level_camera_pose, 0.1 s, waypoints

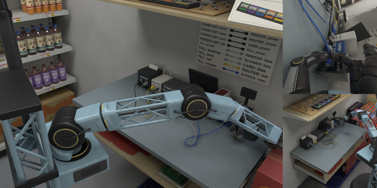R 512 786 1100, -43 31 85, 17 -90 41, 0, tips 0 -15 158, 30 107 170, 0 7 161, -30 107 170. Base. Camera 851, 1 49 87, 100 -2 0
R628697525457531585517410541000t500500500i500500500m500500500r500500500 B500500500

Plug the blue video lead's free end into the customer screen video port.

R629697526472535589517410541000t500505498i500505496m500492496r500505497
